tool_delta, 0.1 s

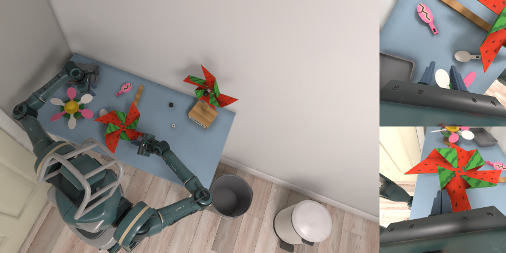R -162 1521 556, -70 62 36, 22 -29 93, 1. L -394 1482 829, 28 96 1, 3 0 -100, 37. Base. Camera 1612, 8 92 39, 100 -8 0

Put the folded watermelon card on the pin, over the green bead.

R498500502499500501499 L500500500 B500500500
